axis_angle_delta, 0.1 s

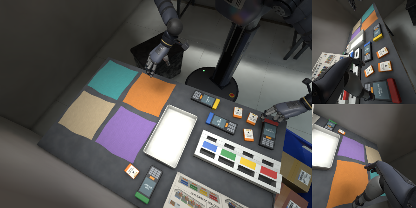R 623 22 200, 0 0 -100, 100 0 0, 96, tips 15 -12 123, 21 106 124, 4 106 125, -13 107 122, -28 104 102. L 333 550 119, 18 14 -97, -77 63 -5, 88, tips 15 5 125, 24 -98 125, 7 -98 126, -10 -40 66, -22 -39 59. Base. Camera 942 512 891, -23 -42 -88, -82 58 -6

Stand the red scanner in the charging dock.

right position: 0.0 0.0 0.0
left position: -0.5 1.1 -0.6; rotation: 0.28 -0.15 -0.95 8.4; gripper: 8.8; thumb: 0.0 0.0 0.0; index: 0.0 0.0 0.0; middle: 0.0 -0.1 0.0; ring: 0.0 0.0 0.1; little: 0.0 0.0 0.0
